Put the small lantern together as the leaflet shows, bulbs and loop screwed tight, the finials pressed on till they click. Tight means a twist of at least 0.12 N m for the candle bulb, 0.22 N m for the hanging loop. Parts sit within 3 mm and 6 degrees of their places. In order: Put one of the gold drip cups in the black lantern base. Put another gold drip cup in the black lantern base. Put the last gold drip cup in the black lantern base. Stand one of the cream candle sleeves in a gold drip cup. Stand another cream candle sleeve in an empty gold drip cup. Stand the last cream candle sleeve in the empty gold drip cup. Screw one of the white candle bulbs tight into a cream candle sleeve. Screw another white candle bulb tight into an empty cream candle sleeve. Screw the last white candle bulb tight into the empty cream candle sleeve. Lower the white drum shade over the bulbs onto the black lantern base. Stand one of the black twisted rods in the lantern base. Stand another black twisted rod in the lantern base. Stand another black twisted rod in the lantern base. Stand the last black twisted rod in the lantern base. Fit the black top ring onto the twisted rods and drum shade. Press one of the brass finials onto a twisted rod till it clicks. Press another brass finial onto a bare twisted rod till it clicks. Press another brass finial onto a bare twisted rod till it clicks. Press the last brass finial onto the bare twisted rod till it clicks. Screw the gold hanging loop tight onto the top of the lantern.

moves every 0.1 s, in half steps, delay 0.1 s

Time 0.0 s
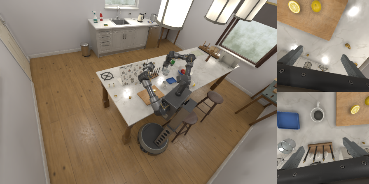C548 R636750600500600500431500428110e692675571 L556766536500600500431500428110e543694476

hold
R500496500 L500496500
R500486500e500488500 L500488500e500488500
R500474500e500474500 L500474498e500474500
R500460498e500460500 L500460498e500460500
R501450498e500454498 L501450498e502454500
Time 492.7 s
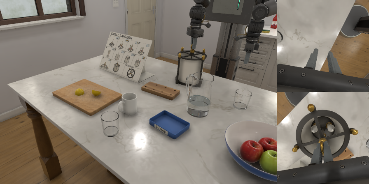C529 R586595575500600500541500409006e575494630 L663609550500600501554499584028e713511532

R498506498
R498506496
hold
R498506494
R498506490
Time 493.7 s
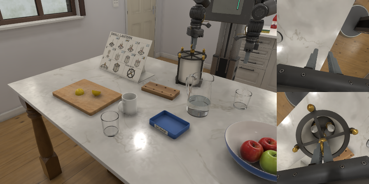C529 R586595575500600500540500408006e576494629 L663609550500600501554499584028e713511532

R500506496500498500500
R502506500
R502506502
R502506504
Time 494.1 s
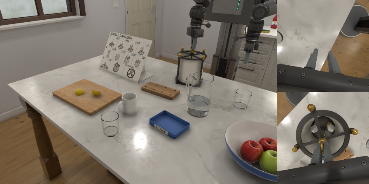C529 R586595575500600500540500409006e575494629 L663609550500600501554499584028e713511532

R502506506
hold
hold
R500506504500502500500
hold
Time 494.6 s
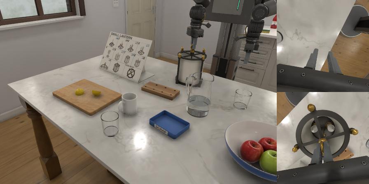C529 R586595575500600500540500409006e575493630 L663609550500600501554499584028e713511532

R500506502
hold
R496506502
R494506500
hold
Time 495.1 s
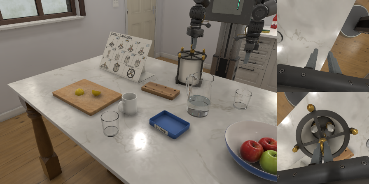C529 R586595575500600500540500408006e575493630 L663609550500600501554499584028e713511532

R490506498
R488506498
R484506498
R482508498500500500500
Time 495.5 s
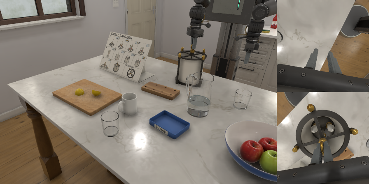C529 R586595575500600500540500408006e575494630 L663609550500600501554499584028e713511532

R480508496
R482506498
R484506498
R490508500500502500500
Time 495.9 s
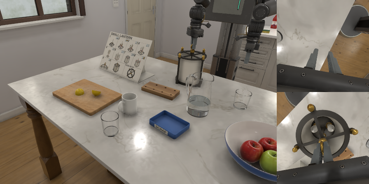C529 R586595575500600500540500408006e575494630 L664609550500600501554499584028e713511532

R494508500
R498508502
R500506502
R502506502
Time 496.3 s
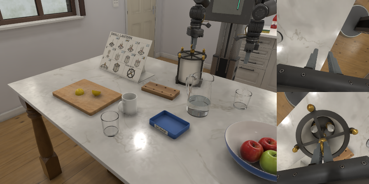C529 R586595575500600500540500408006e575494630 L663609550500600501554499584028e713511532

R504506502
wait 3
R502506504
hold
R500506506
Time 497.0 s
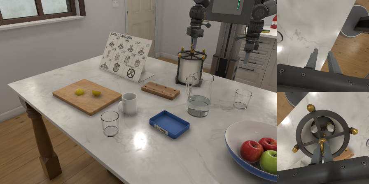C529 R586595575500600500539500408006e575493630 L663609550500600501554499584028e713511532

hold
R500506510
R498506512
R498506514502498500500
R498506516
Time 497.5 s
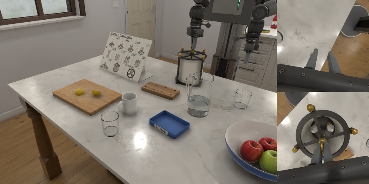C529 R586595575500600500539500408006e574493630 L663609549500600501554499584028e713511532

R496506518
hold
R496506514
R496506510502502500500
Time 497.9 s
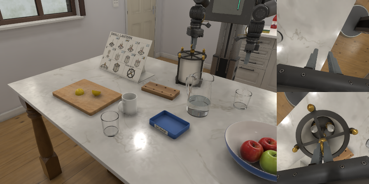C529 R586595575500600500540500408006e574493631 L663610549500600501554499584028e713511532

R498506506
R498506502
R500508498
R500508496
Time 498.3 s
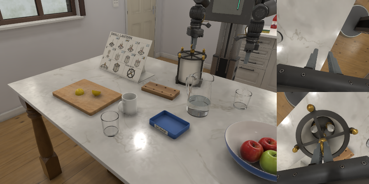C529 R586595575500600500539500408006e575494630 L663609550500600501554499584028e713511532

R500506496500498500500
hold
hold
R502506496
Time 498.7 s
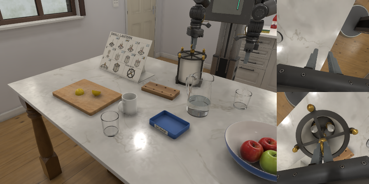C529 R586595575500600500540500408006e575494630 L663609550500600501554499584028e713511532

hold
R500506500
R502506500
R506506500
hold
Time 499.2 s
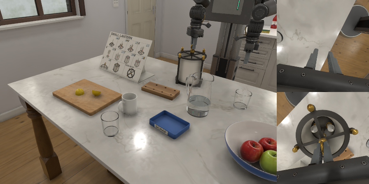C529 R586595575500600500540500408006e575494630 L663609550500600501554499584028e713511532

hold
R506506498500518500500
R506504498500556500500
R506504498500590500500
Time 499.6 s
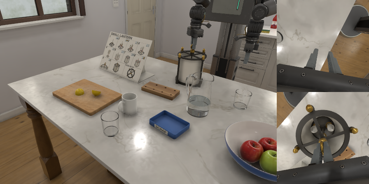C529 R586595575500600500532500405006e575494630 L663609550500600501554499584028e713511532

R506504498500606500500
R506504498500610500500
R506502500500610500500
R506502500500610500500
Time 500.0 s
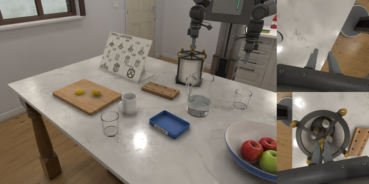C529 R586595575500600500463500407006e572498630 L663609550500600501554499584028e713511532

R506502500500610500500
R506502500500612500500
R506502500500612498500
R506502500500612498500
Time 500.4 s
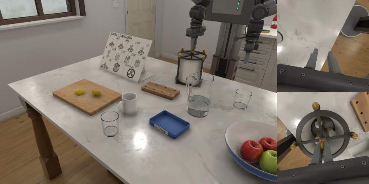C529 R585595575500600500410500457006e569503630 L663609550500600501554499584028e713511532

R506502500500610500500
R506502500500610500500
R508502500500608500500
R508502500500610500500
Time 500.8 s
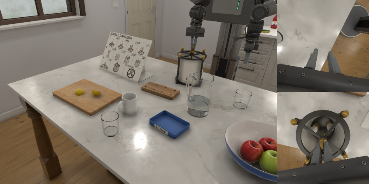C529 R585595575499600500404500529006e567509630 L663609550500600501554499584028e713511532

R508502500500612500500
R508502500500612500500
R508502500500610500500
R508502500500608500500
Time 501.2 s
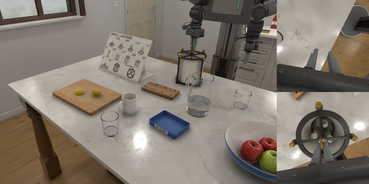C529 R585595575499600500450500587006e566514630 L663609550500600501554499584028e713511532

R508500500500610500500
R508500500500610500500
R508502500500610500500
R508502500500610500500
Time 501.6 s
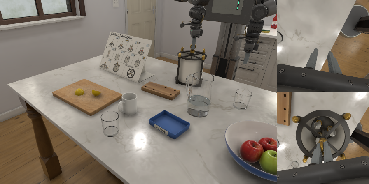C529 R585595575500600500521500598006e566516630 L663609550500600501554499584028e713511532

R508502500500610500500
R508502500500610500500
R508502498500612500500
R508502498500610500500
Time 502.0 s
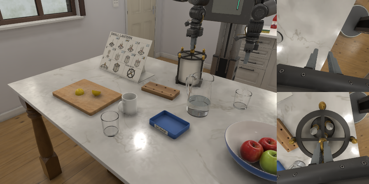C529 R585595575500600500582500558006e566516630 L663609550500600501554499584028e713511532

R508502498500610500500
R508502498500610500500
R508502498500610500500
R508502498500610500500
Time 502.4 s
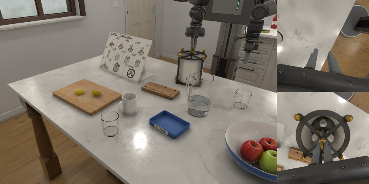C529 R585595575500600500599500487006e566516630 L663609550500600501554499584028e713511532

R506502498500586500500
R506502498500544498500
hold
hold
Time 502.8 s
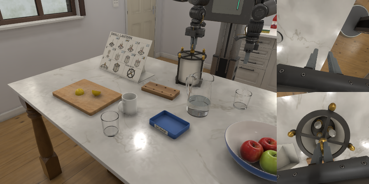C529 R585595575500600500582500443006e566516630 L663609550500600501554499584028e713511532

R500500500500500500500
hold
hold
hold
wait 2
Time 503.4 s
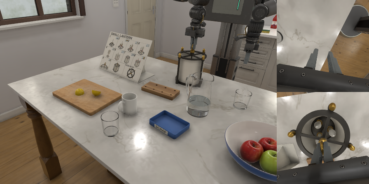C529 R585595575500600500582500443006e566516630 L663609550500600501554499584028e713511532

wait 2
R502500500500500500540
R506502498500500500540
R506504498500498500540e504492498
R504502500500490500535e506478498
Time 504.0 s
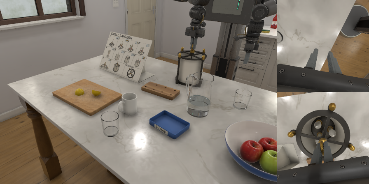C529 R586595575500600500582500443013e566516630 L663609550500600501554499584028e713511532

R502500500500454500500e508454500
R502498500500412498500e514438500
R500498502500386500500
R498498502500380500500e514458500
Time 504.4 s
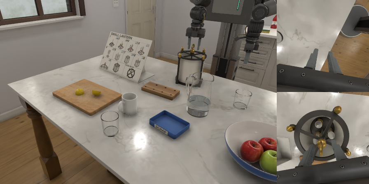C529 R586596574500600500595500470048e568509630 L663609550500600501554499584028e713511532

R498500502500380500500
R498498500500380500500
R500498500500380500500
R500498500500380500500
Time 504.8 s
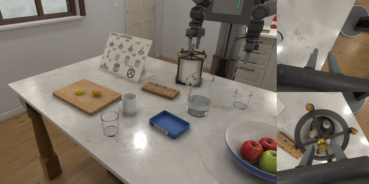C529 R586595575500600500587500549048e570502630 L663609550500600501554499584028e713511532

R500500500500378500500
R500500500500378500500
R500498500500380500500e508484500
R500498500500380500500e500494502
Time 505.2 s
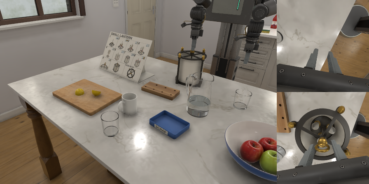C529 R586595575499600500523500597048e573497629 L663609550500600501554499584028e713511532

R500500500500380498500
R500500502500380498500e498498502
R500500502500380500500e496502502
R500500500498378500500e494504502
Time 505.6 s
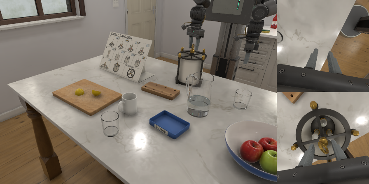C529 R586595575500600500445500584048e574496630 L663609550500600501554499584028e713511532

R500500500498378500500e496500502
R500498500500380500500e500496502
R500498500500378500500e502496500
R500500500500378500500e502498500
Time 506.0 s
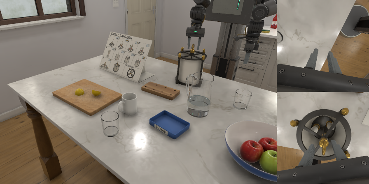C529 R586595575500600500401500517048e573496630 L663609550500600501554499584028e713511532

R500500500500380500500e498504500
R500500500500380500500e498504500
R500498500500380498500e500500500
R500500502500378498500e500500500
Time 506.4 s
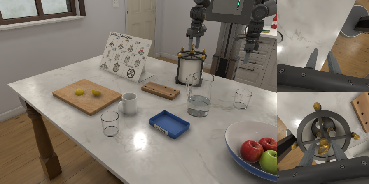C529 R586595575500600500421500439048e573496630 L663609550500600501554499584028e713511532

R500500502500380500500e500502500
R500500500500378500460
R502500500500378500460e512486498
R500498500500386500460
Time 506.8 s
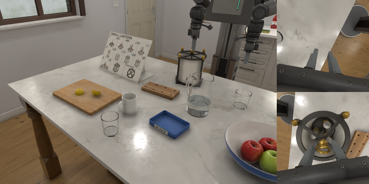C529 R586595575500600500491500400048e574496630 L663609550500600501554499584028e713511532

R500500502500426500500
R500498500500470500467
hold
R500500496500510500500
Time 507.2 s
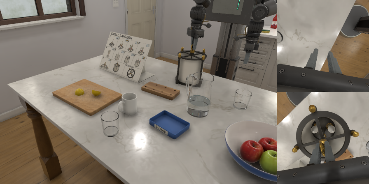C529 R586595575500600501544501410007e576493629 L663609550500600501554499584028e713511532

R500500496500546500500
R500500496500588500500
R500500496500614500500
R498500498500620500500
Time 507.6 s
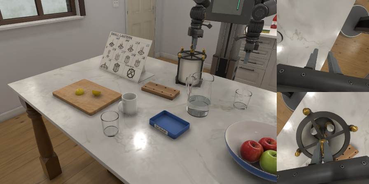C529 R586595575500600500518500402006e574495630 L663609550500600501554499584028e713511532

R498500500500620500500
R498500502500620500500
R500500502500620500500
R500500504500618500500
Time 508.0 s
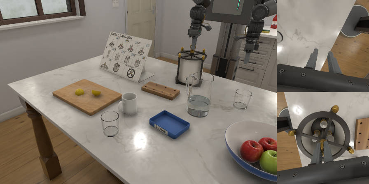C529 R586595574500600500441500419006e570501630 L663609549500600501554499584028e713511532

R502500504500618500500
R502500506502618500500e494518500
R504500506502618500500e496508502
R506500508500618500500e500500500
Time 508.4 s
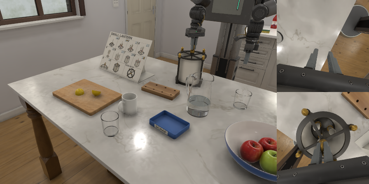C529 R586595574500600499401500486006e568506630 L663609549500600501554499584028e713511532

R506500508500618500500e500500500
R508500508500618498500e500498500
R510500506500618498500e502500498
R512500506500616500500e502504498
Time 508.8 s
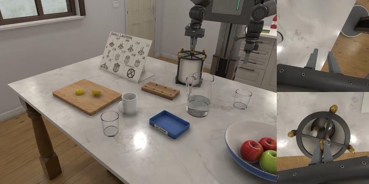C529 R585595574499600499421500562006e568505630 L662609549500600501554499584028e713511532

R512500506500618498500e502502498
R512500504500618498500e502502498
R514500502500618498500e502502498
R514500500500616498500e504502496
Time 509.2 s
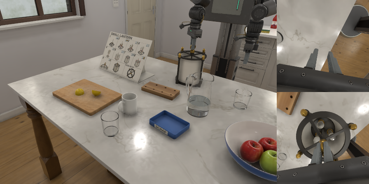C529 R584595575499600500490500600006e568505630 L662609550500600501554499584028e713511532

R514500498500616498500e504504496 L504500500
R514500498500616498500e506498496
R514500496500616498500e502504498
R514500494500616500500e504502498
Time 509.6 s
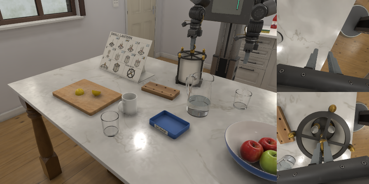C529 R585595575499600500564500577006e569506630 L662609550500600501554499584028e713511532

R512500494500618500500e504500498
R510500492500616500500e506500496
R508500492500618500500e502502498
R508500492500618500500e500510498
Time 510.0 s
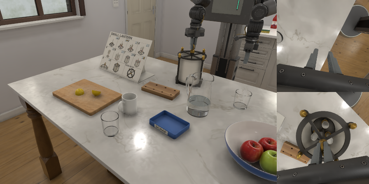C529 R585595576499600501600500508006e569506630 L663609550500600501554499584028e713511532

R506500492500616500500e496516500
R504500492500608500500e494526500
R502500492500572500500 L500500498
R502500494500532500500
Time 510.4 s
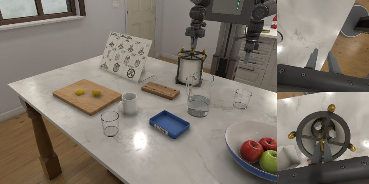C529 R586595576500600501576500435006e568509630 L663609550500600501554499584028e713511532

hold
hold
hold
R500500498500500500500
hold
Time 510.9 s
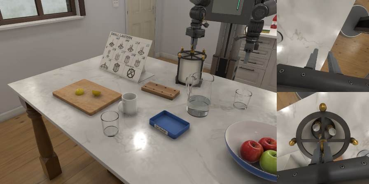C529 R586595576500600501566500425006e567510630 L663609550500600501554499584028e713511532

hold
hold
R500500496500498500540
R500500494500496500540
R500500494500496500540
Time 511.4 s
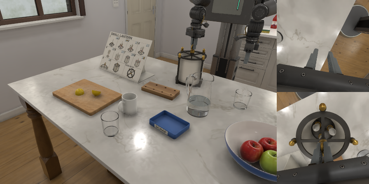C529 R586595575500600501565500424007e567510630 L663609550500600501554499584028e713511532

R502500498500490500500
R502500500500456500500
R500500502500416500500
R500500502500392500500
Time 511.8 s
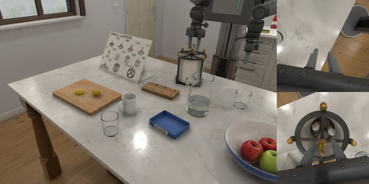C529 R586596575500600501574500432047e568510630 L663609550500600501554499584028e713511532

R500498502500386500500e508468502
R500498500500386500500
R500500500500386500500
R500500500500386498500
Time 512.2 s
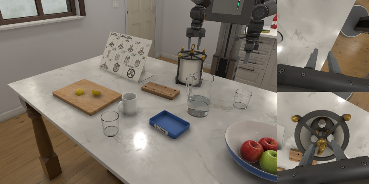C529 R586595575499600501600501501047e570505630 L663609550500600501554499584028e713511532

R500498500500386498500e512472500
R500498502500386500500
R500500502498386500500
R500500500500388500500
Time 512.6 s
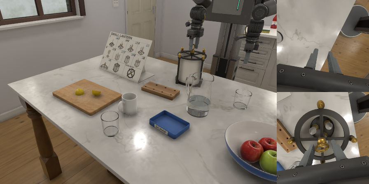C529 R586595575500600501570500571047e572499630 L663609550500600501554499584028e713511532

R500498500500388500500
R500500500500386500500e504494500
R500500500500386500500e494504502
R498500500500386498500e494504502
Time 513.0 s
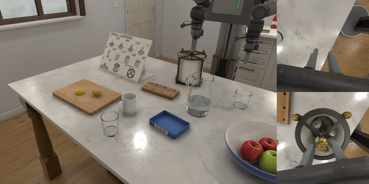C529 R586595575499600500501500600047e574496629 L663609550500600501554499584028e713511532

R498498500500384500500e496502502
R500500502498384500500
R502500500498386500500e500496502
R500500500500386500500e500500500
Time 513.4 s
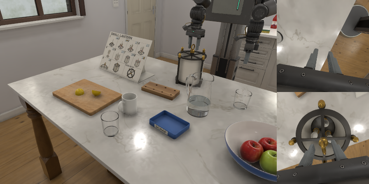C529 R586595575500600500430500572047e573497630 L663609550500600501554499584028e713511532

R500500500500386500500e498504500
R500500500500386500500e498502500
R500500500500386500500e500500500
R500500500500386500500e500500500
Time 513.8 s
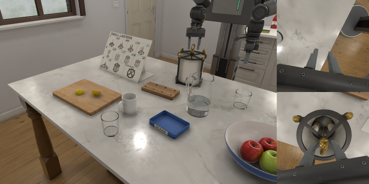C529 R586596575500600500400500502047e573496630 L663609550500600501554499584028e713511532

R500500502500386500500e500498500
R500498502500386500500e500498500
R500498500500388500500e500500500
R500500500500386498500e500502500
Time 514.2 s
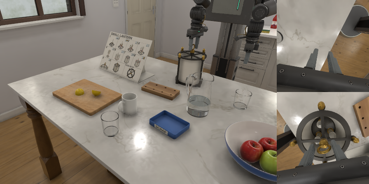C529 R586595575500600500427500431047e573496630 L663609550500600501554499584028e713511532

R500500500500384498460e502498500
R500500500500384500460
R500500502500392500460
R502500502500430500465
